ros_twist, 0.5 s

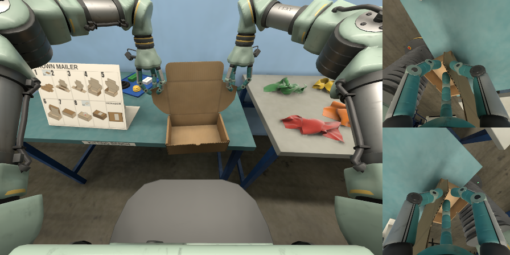R 597 -181 211, -10 -1 -99, -99 -7 10, 20, tips 0 -16 147, 16 10 147, -16 9 147. L 573 152 210, -10 0 -100, 99 7 -10, 20, tips 0 16 147, 17 -10 147, -16 -9 147. Base. Head 0 47. Camera 106 0 490, 68 0 -74, 0 -100 0

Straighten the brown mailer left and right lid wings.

right_twist: {linear: {x: -0.036, y: 0.006, z: 0.003}, angular: {x: -0.06, y: -0.04, z: -0.72}}
right_gripper: {position: 0.000}
right_thumb: {thumb_x: 0.000, thumb_y: 0.011, thumb_z: 0.000}
right_index: {index_x: -0.014, index_y: -0.008, index_z: -0.001}
right_middle: {middle_x: 0.014, middle_y: -0.008, middle_z: 0.000}
left_twist: {linear: {x: -0.036, y: -0.012, z: 0.003}, angular: {x: 0.06, y: -0.02, z: 0.72}}
left_gripper: {position: 0.000}
left_thumb: {thumb_x: 0.000, thumb_y: -0.011, thumb_z: -0.001}
left_index: {index_x: -0.011, index_y: 0.007, index_z: -0.001}
left_middle: {middle_x: 0.011, middle_y: 0.006, middle_z: -0.001}
cmd_vel: {linear: {x: 0.000, y: 0.000}, angular: {z: 0.000}}
head: {pan: 0.00, tilt: 0.00}
